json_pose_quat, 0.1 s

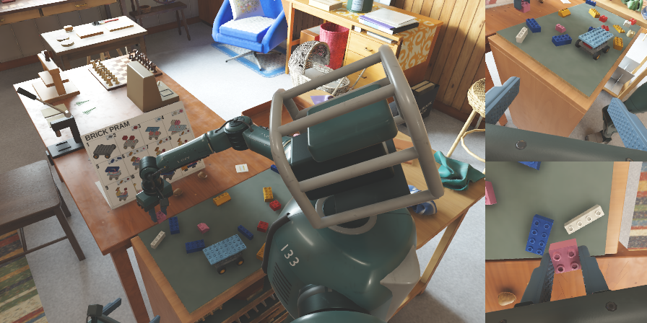R 524 -392 106, 2 -1 -100, 63 78 1, 31. L 485 -21 149, -30 -84 -45, -94 34 0, 110. Base. Camera 169 450 1055, 6 -77 -64, -100 -7 -1
{"right": {"position": [0.524, -0.392, 0.106], "rotation": [0.009, 0.332, 0.943, 0.000], "gripper": 0.031}, "left": {"position": [0.485, -0.021, 0.149], "rotation": [0.430, 0.490, -0.695, 0.302], "gripper": 0.110}, "base": [0.000, 0.000, 0.000]}

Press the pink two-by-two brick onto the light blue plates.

{"right": {"position": [0.474, -0.368, 0.113], "rotation": [0.003, 0.190, 0.982, 0.004], "gripper": 0.022}}
